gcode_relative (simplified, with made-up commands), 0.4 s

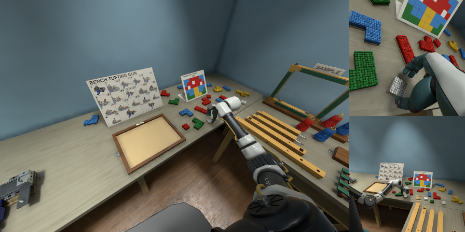R 524 -544 47, 0 0 -100, 96 -29 0, 49, tips 15 15 124, 24 79 125, 6 79 125, -10 40 66, -21 39 60. Base. Head -26 38. Camera 123 -43 600, 64 -34 -69, -43 -90 4

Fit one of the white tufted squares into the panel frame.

G91 G1 X0.4 Y-0.3 Z-23.6 A0.0 B0.0 C0.0 S41.9
M100 (thumb) -0.1 5.8 -0.1
M100 (index) -0.1 -4.4 -0.1
M100 (middle) 0.0 -4.3 -0.1
